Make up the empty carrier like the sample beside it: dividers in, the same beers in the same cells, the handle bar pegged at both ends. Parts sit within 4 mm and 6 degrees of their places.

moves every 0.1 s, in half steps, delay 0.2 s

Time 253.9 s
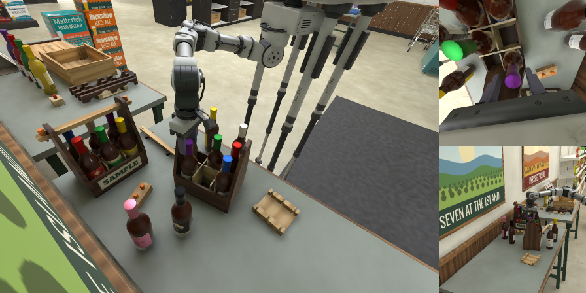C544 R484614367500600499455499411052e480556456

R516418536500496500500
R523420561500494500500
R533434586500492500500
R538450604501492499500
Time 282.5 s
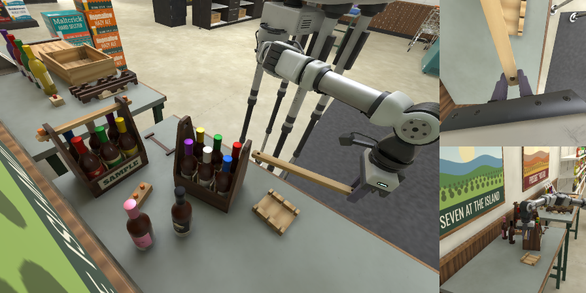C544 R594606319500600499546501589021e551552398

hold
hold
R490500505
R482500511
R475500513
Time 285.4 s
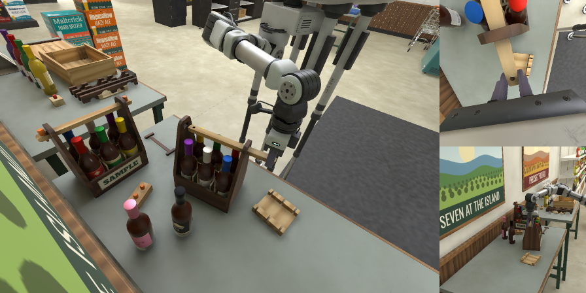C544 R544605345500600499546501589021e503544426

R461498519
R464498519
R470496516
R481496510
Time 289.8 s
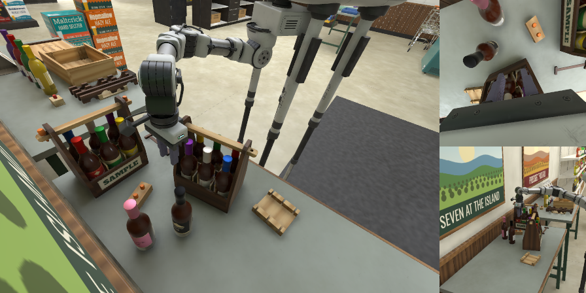C544 R463606347500600499426500568034e464556438

B513507479
hold
hold
hold
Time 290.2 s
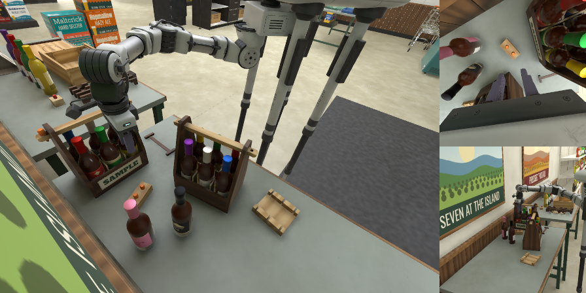C544 R441607354500600499434501575034e455557443

hold
hold
hold
R500502500
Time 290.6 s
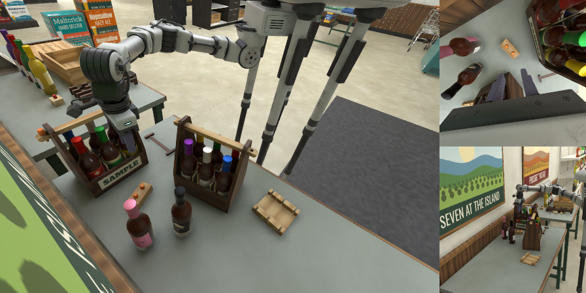C544 R442606354500600499433500574034e455556443

R500516500
R500534500
R500556500
R500576500
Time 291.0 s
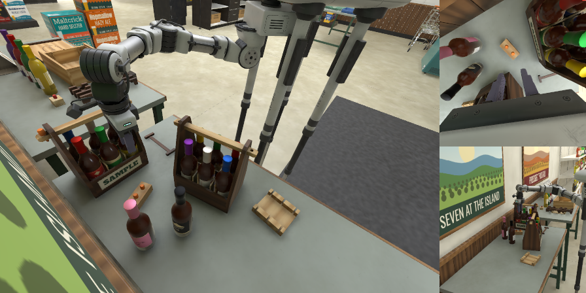C544 R442607354500600499433500574034e455557443

R500592500
R500600500
R500602500
R500600500
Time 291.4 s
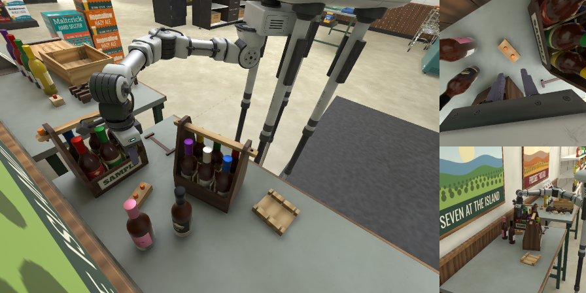C544 R442624354500600499433500575034e453566443

R501592499
R500580500
R501560501
R500542500
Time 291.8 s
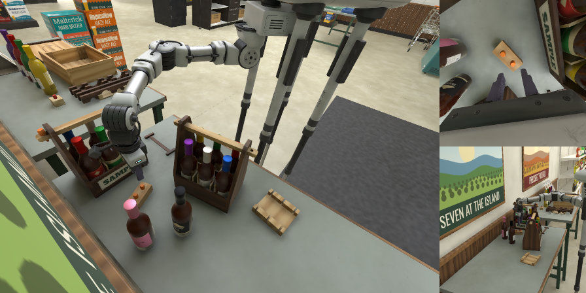C544 R442644354500600499433501574034e453576443

R501520499
R500506500
hold
hold
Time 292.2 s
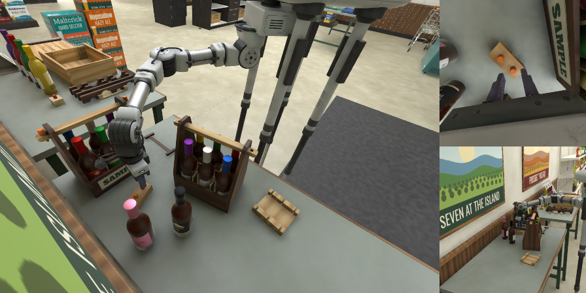C544 R443651354500600499433501574034e453578442

R500518500
R500538500
R501546501
R500538500
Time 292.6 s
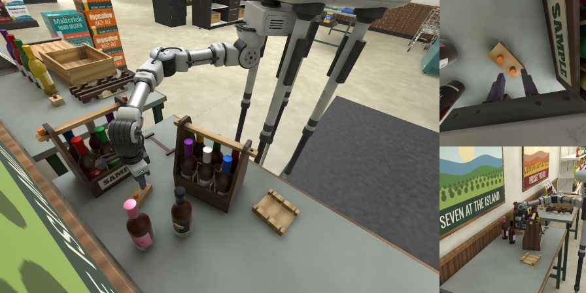C544 R443653354500600499433501574034e454580442

R500520500
R500508500
hold
hold
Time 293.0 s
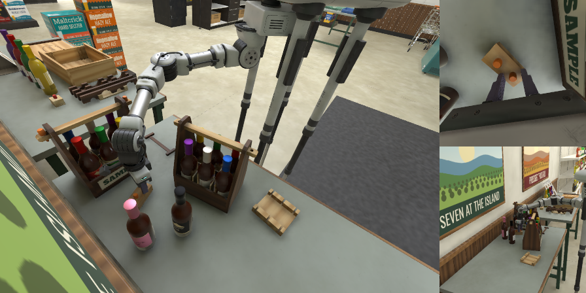C544 R443659354500600499433501574034e454583442

R500500500500500500466
hold
hold
hold
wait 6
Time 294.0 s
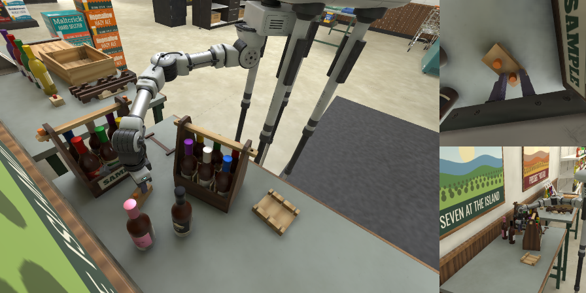C544 R443660354500600499433501574015e454583442

R500490500
R500470500
R500444500500504500500
R503422503500510500500
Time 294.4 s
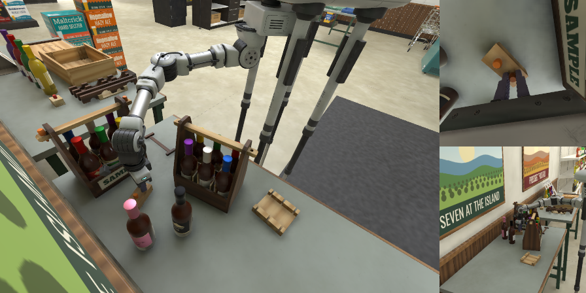C544 R443658354500600499433501574014e454582442

R506402505500520500500
R515386511501530499500
R519376515501540499500
R525376520501548499500
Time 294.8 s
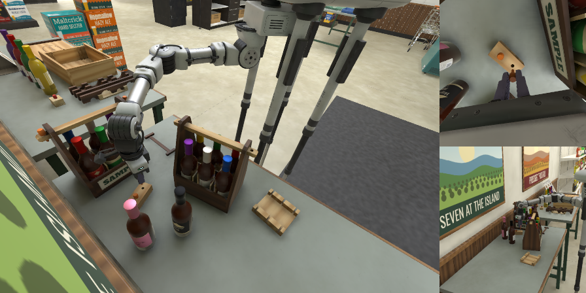C544 R443642355500600499441501581014e452572445

R530378524500552500500
R533380527500556500500
R537382528501558499500e505438524
R541386532501558499500e507442525
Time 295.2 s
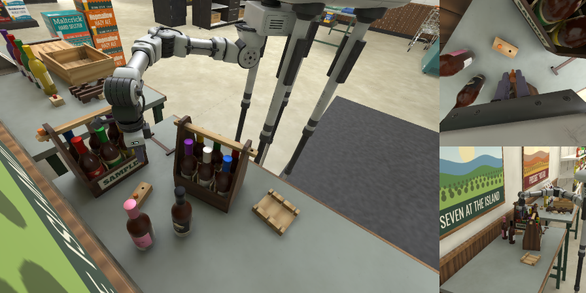C544 R449616359499600499471501596014e452557450

R547390537501556499500e509440532
R552396544500554500500e512432538
R562412551501550499500
R570438557501544499500
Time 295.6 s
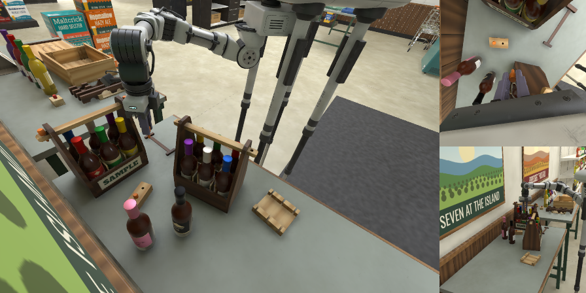C544 R457593366499600499511501599014e454544456

R570476557501536499500
R561512552501528499500e491508540
R544536537501520499500e481536524
R524546519e482540511
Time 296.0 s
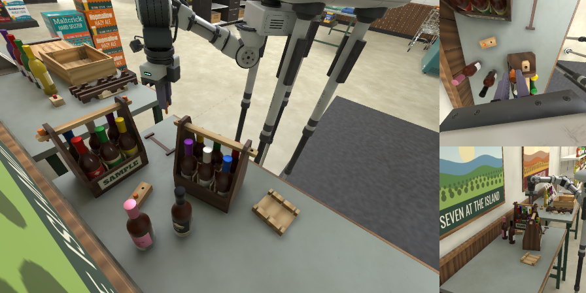C544 R471583378499600499539501592014e455538466

R509538505500504500500
hold
hold
hold
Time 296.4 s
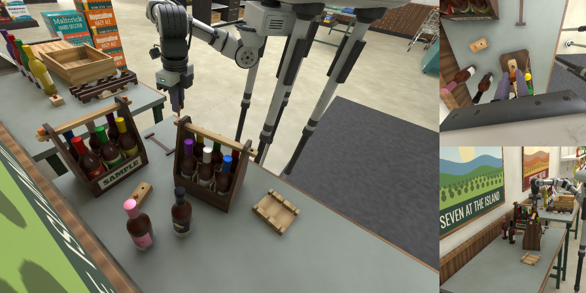C544 R476591381499600500545501589014e453543467

R500512500499500499500
R499522501498500496500
R499528501
R499526499
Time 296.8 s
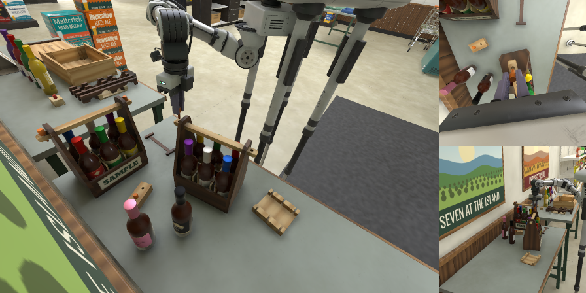C544 R476593381500600499545501589014e452544468

R501528499
R501532499
R500534500
R501534499
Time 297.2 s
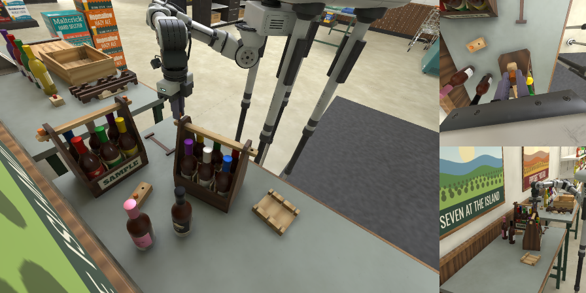C544 R476598381501600499545501589014e451546468

R501526499
hold
hold
R500502500
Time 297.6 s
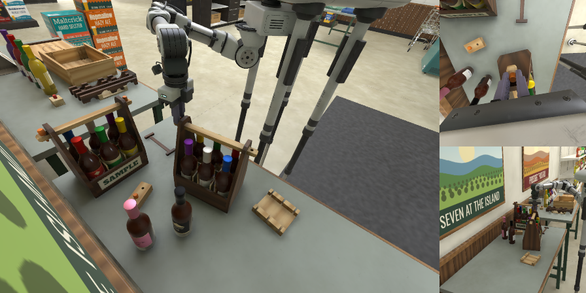C544 R476601381501600499545501589014e451548468

R500496500500500500500
R500494500
hold
hold
hold
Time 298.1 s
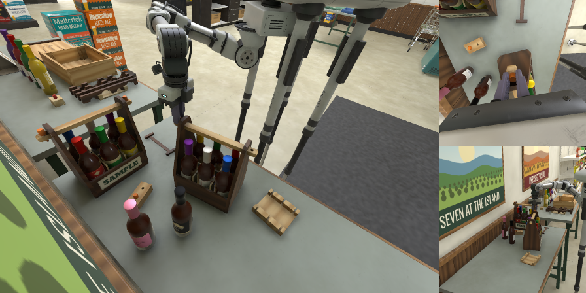C544 R476600381501600499545501589014e451547468

R500498500500500500520
hold
hold
hold
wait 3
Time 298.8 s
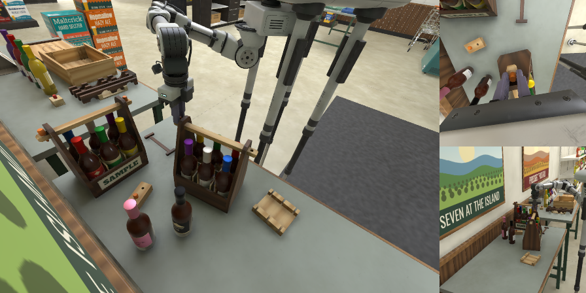C544 R476600381501600499545501589031e451547468

hold
R501490501
R500472500
R494452495500496500500
R485440484500488500500
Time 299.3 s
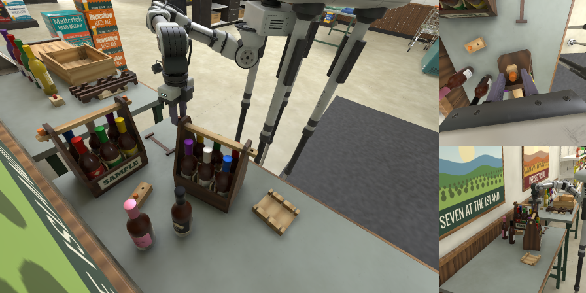C544 R476599381501600499545501589034e451546468

R467448465500476500500
R448470445500468500500
R434502433500458500500
R431534430500450500500
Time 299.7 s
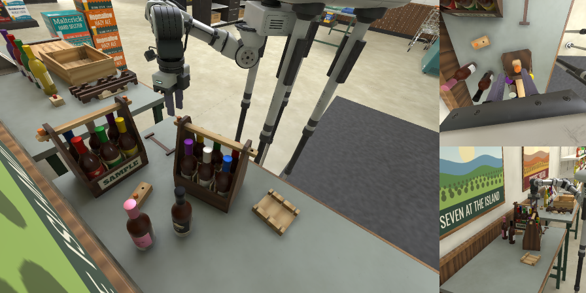C544 R471588377501600499535501594034e453544462

R433562434500444500500
R437582438500438503500
R443592444499434501500
R451600450499434501500
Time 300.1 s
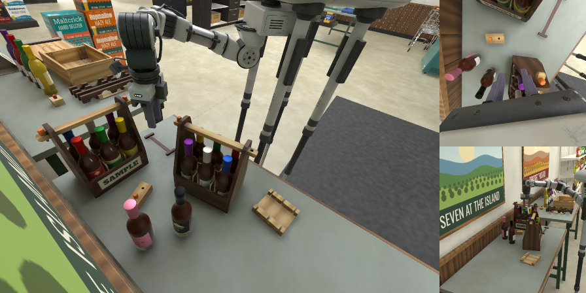C544 R458596363502600500500500600034e454552450

R455604454499434501500
R460608458497434503500
R463612461499436501500
R464618465499438501500
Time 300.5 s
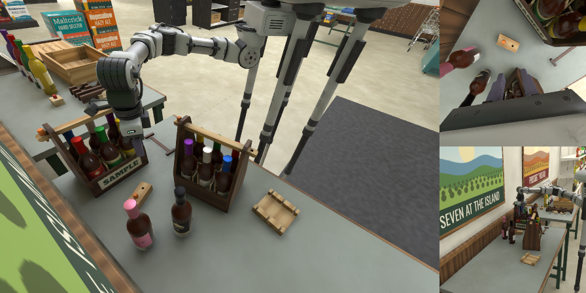C544 R448615353501600500456500590034e455564441

R470618470499446501500
R476612479499454501500
R485594487497468500500
R493572493497482500500
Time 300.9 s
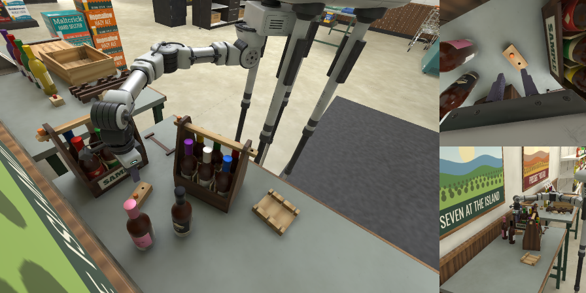C544 R441638346501600500424500565034e458576433

R497544497499492501500
R499520499
hold
hold
